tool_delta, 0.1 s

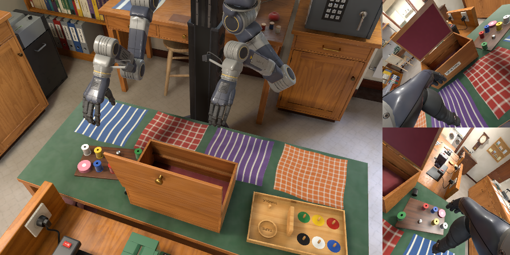R -329 825 816, 0 100 0, -40 0 -92, 95, tips 15 -8 124, 21 101 125, 4 102 125, -12 103 122, -28 102 104. L 86 858 839, 0 100 0, 41 0 91, 95, tips 15 8 124, 21 -101 125, 4 -102 125, -12 -102 122, -28 -102 104. Base. Camera 1040, -1 75 67, 100 2 0

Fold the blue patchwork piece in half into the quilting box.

R484489512500500496479t500512500i500488500m500488500r500488500l501490504 L534495510500500503480t500488500i500512500m500512500r500512500l500510504 B500500500
